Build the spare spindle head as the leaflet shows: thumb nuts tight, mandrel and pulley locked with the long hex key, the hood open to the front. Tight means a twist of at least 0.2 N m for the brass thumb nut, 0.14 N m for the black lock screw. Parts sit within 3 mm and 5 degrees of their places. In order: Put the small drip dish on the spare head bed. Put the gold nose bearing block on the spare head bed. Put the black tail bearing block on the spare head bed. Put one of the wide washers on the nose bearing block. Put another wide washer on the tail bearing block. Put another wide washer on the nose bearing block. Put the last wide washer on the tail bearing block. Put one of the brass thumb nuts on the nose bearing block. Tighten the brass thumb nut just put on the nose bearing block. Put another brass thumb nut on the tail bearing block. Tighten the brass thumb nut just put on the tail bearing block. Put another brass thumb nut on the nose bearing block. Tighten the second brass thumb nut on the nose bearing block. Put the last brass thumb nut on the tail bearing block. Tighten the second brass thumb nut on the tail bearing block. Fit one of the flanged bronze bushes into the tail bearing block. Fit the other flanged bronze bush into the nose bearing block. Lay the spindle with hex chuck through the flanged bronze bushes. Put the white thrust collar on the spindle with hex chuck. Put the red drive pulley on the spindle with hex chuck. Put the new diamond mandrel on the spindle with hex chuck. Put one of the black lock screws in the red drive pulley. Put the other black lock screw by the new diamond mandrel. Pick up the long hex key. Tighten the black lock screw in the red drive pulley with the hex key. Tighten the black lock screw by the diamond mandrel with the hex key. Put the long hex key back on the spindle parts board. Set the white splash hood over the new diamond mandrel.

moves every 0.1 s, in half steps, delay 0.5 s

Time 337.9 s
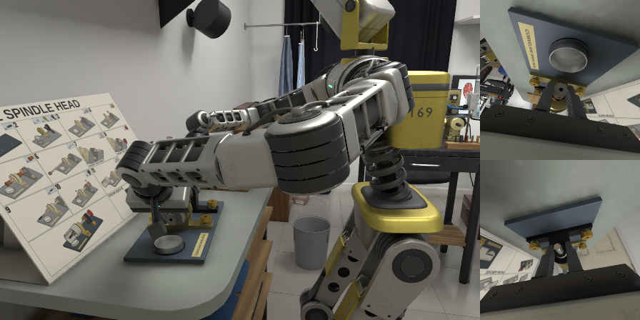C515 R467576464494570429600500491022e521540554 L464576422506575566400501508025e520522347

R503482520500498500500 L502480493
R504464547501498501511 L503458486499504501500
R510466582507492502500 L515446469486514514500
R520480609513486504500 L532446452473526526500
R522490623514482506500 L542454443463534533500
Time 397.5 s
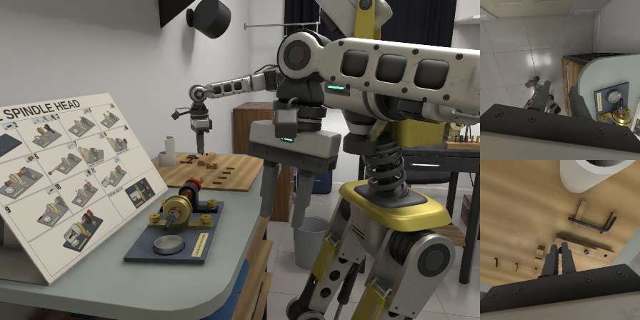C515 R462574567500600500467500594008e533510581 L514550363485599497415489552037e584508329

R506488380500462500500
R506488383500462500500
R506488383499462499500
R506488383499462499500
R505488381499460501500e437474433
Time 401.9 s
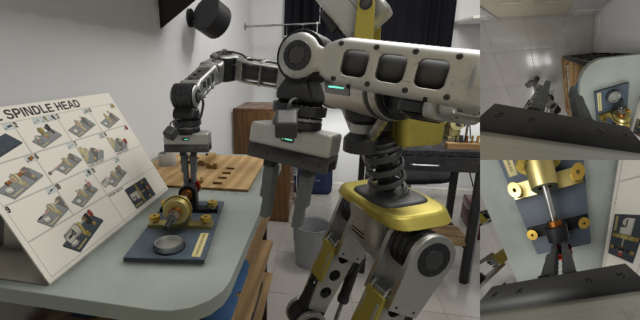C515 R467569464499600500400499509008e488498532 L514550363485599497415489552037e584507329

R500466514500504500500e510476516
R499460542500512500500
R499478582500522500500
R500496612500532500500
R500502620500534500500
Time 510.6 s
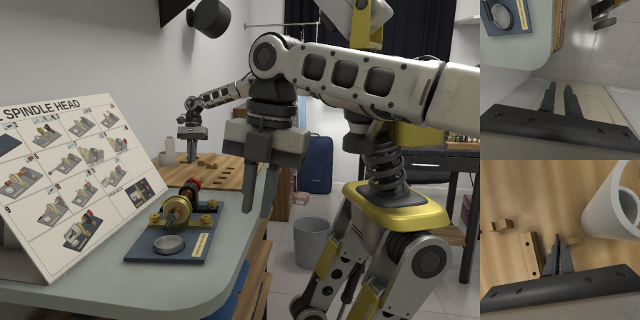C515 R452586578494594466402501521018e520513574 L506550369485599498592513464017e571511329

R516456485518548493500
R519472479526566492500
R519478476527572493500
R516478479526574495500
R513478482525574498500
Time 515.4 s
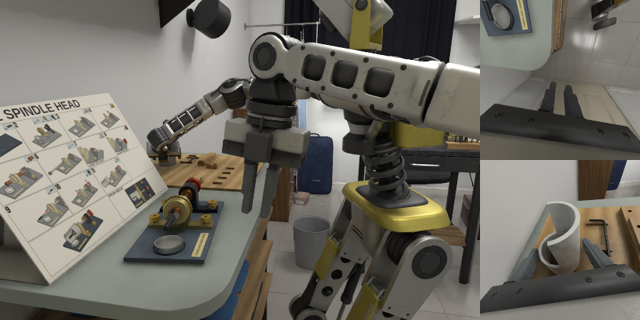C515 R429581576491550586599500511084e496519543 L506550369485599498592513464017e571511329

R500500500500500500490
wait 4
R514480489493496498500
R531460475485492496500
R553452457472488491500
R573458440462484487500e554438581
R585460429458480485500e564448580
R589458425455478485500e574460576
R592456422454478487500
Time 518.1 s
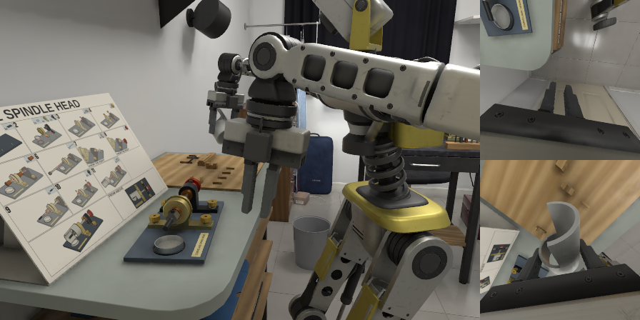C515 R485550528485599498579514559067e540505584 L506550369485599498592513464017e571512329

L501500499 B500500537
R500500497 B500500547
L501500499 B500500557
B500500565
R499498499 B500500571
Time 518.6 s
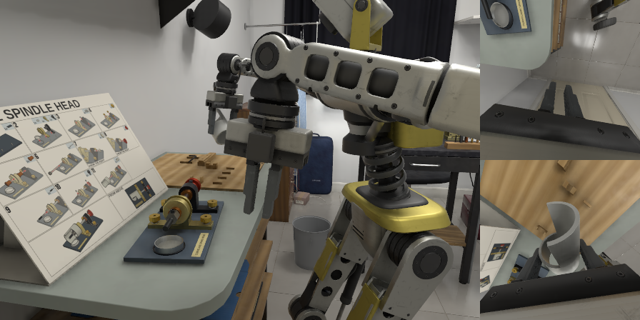C515 R484550527485599497579514560067e537505583 L506550368485599498593513465017e573512329

B500500575
B500500578
L501500499 B500500579
B500500578
B500500576
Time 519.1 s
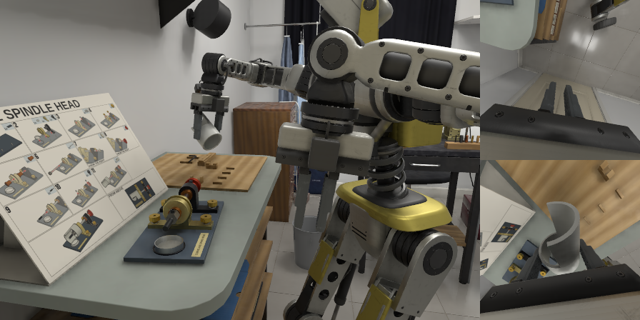C515 R473550506486599495566514574067e515505572 L526550355486599495598513483017e598511329

B500500572
B500500566
B500500558
L499500501 B500500549
B500500540
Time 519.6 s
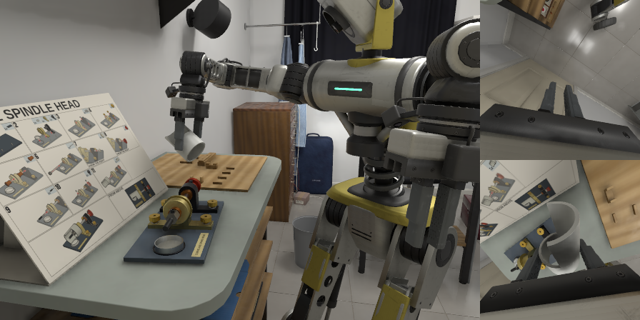C515 R464550473488599491542514590067e486505548 L558550343488599492598513512017e635511339

R500500503 B500500529
B500500517
R500500503 L497500500
hold
hold
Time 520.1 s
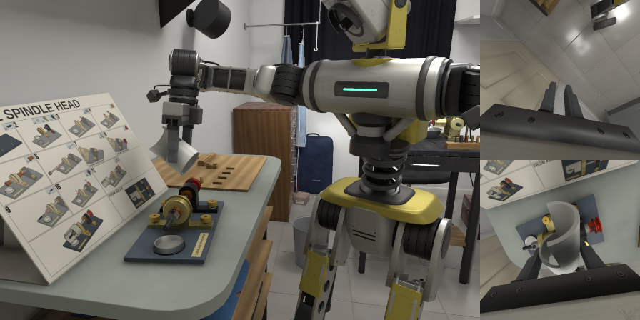C515 R465550445490599488520514597067e468505523 L586550340490599489593513534017e661511354

hold
R499504479511476497500
R498510458521450493500
R497512442528436492500
R495512438528430492500
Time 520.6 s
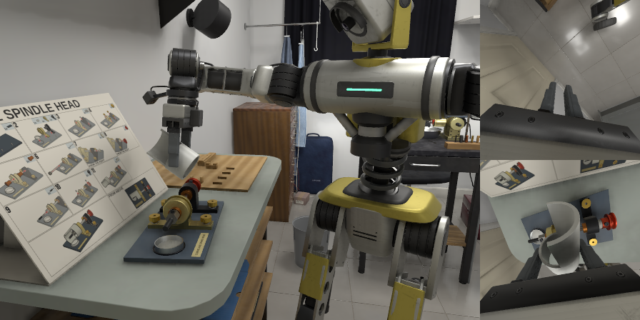C515 R466550439491599487515514598067e465505517 L592550341491599488591513539017e667512359

R495512438528428489500
R495512438528428486500e493482384
R494512436526428483500e503484385
R494512436524428479500e510496387
R495510438524430476500
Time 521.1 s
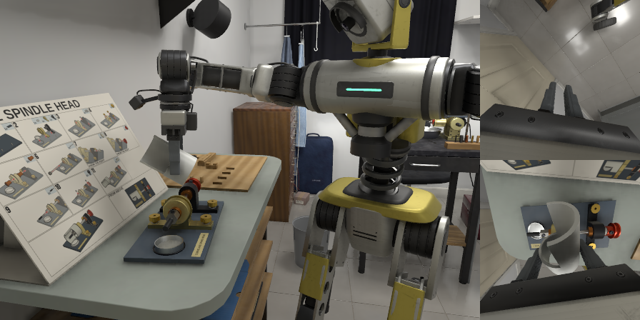C515 R465552433496600496492503600067e460501504 L592550341491599488591513539017e667512358

R495512438526430472500
R492520438524432471500e541510382
R492530440523436469500e556506382
R494554456516452479500e547524410
R495576477509472489500e529542447
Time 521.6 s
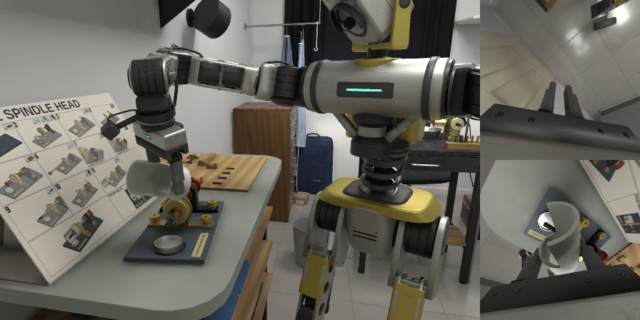C515 R464555414504597525427486566067e459497473 L592550341491599488591513539017e667512358

R497576503503488494500
R500558523
R502530542
R503510558
R503498564
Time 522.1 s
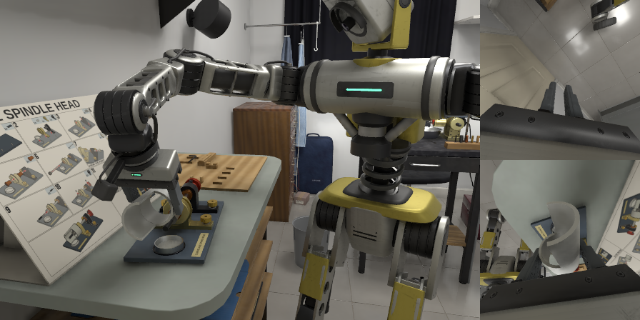C515 R463563399506587548401500513067e470502443 L592550341491599488591513539017e667512359

R505498562500500500500
R505500551
R504504538
R501504521
hold
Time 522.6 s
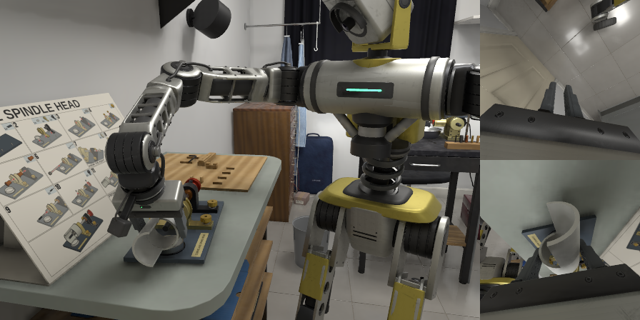C515 R463576406506587550400502508067e467506448 L592550341491599488591513539017e667512358

hold
hold
hold
hold
hold
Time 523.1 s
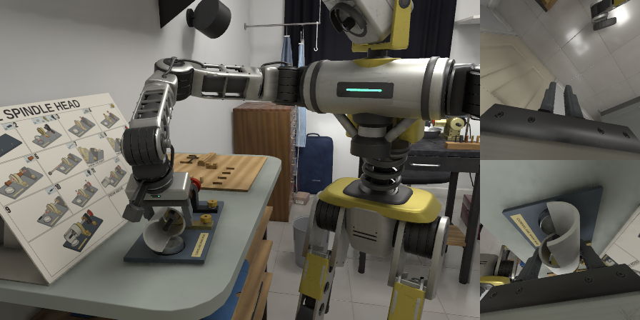C515 R464576418506587549400502508067e462504459 L592550341491599488591513539017e667512359

hold
hold
R500500503
R500502506
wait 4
R501500504
R500500506
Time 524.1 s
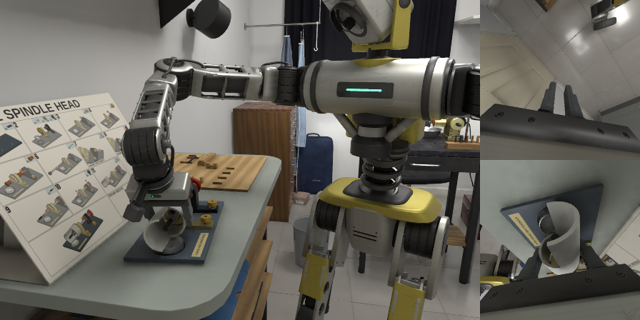C515 R464576419506587550400502508067e461504460 L592550341491599488591513539017e667512358

R500500506
R499500504
R500500506
R501498507
R501498507
R500500508
R501500510
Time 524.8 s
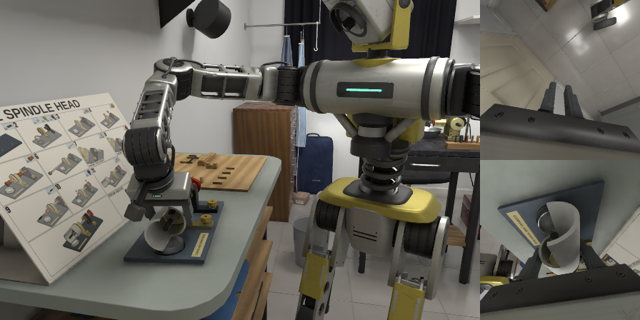C515 R464577420506587550400502508067e461504461 L592550341491599488591513539017e667512358

R501500510
R501500510
R501500510
R501500510
R501500507
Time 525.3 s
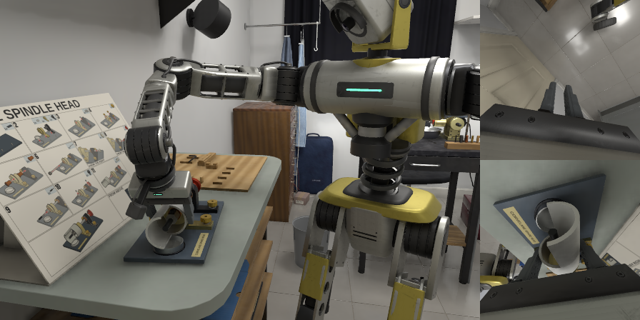C515 R464577422506587550400502508067e461504462 L592550341491599488591513539017e667512358

hold
hold
R500500500500500500500
hold
hold
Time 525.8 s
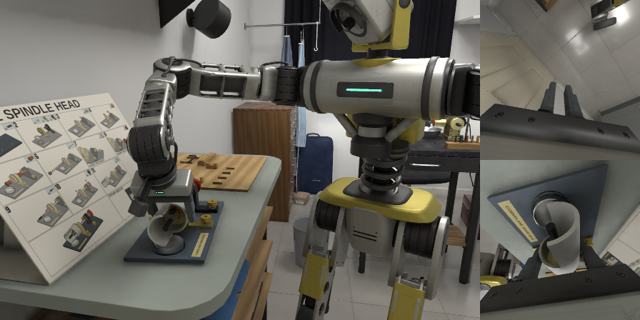C515 R464577424505587549400502508067e460504465 L592550341491599488591513539017e667512359

hold
R501500501500500500516
hold
hold
hold
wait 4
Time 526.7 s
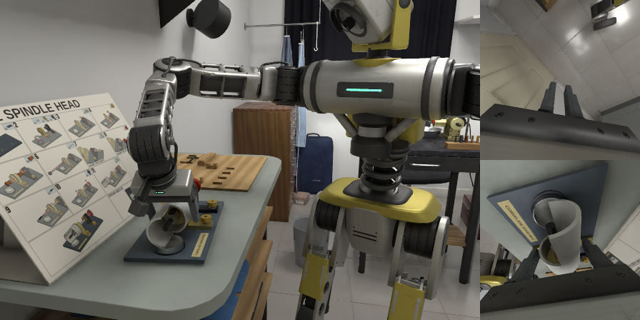C515 R464577425506587549400502509083e460504465 L592550341491599488591513539017e667512359

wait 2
R499472490499498499500
R497446486493496501500
R500432508472492505500
R502430540452486508500
R505428559439482509500
R508430562436480512500
R509442552446482510500
R508458540460488508500
R504478521479492504500
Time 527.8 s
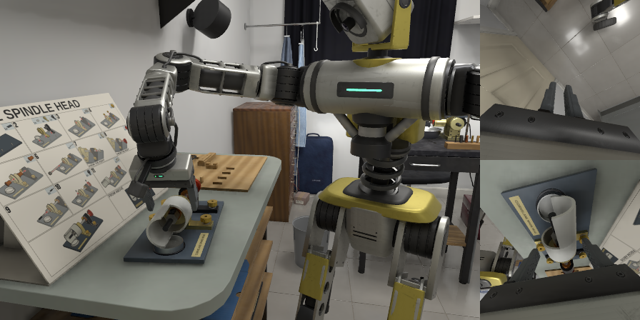C515 R464568424503591542400501505083e459499471 L592550340491599489591513539017e667512359

R501492507
hold
hold
hold
hold
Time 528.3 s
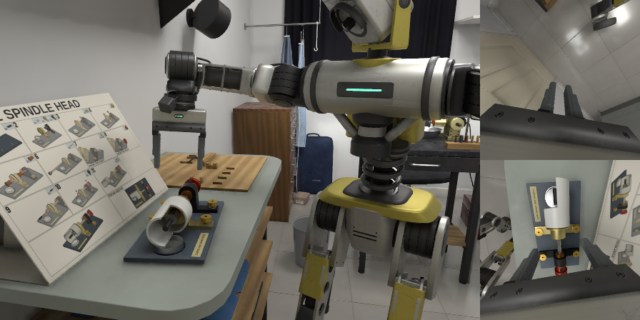C515 R466551438491599492401490491083e464503514 L592550341491599488591513539017e667512359

hold
hold
hold
hold
hold
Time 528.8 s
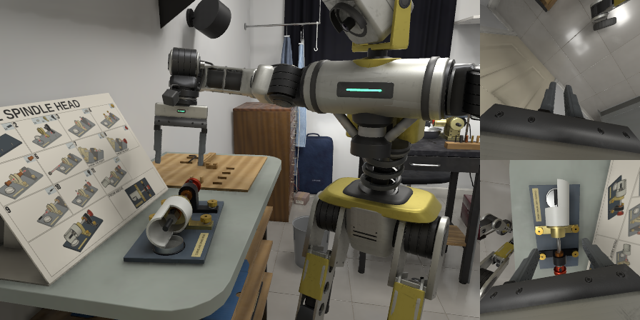C515 R466550439490599488401489490083e465504516 L592550341491599488591513539017e667512359

hold
hold
hold
hold
hold
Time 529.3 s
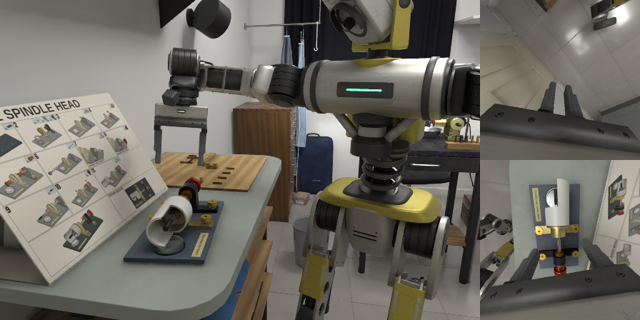C515 R466550439491599489401489490083e465504516 L592550341491599488591513539017e667512358

done
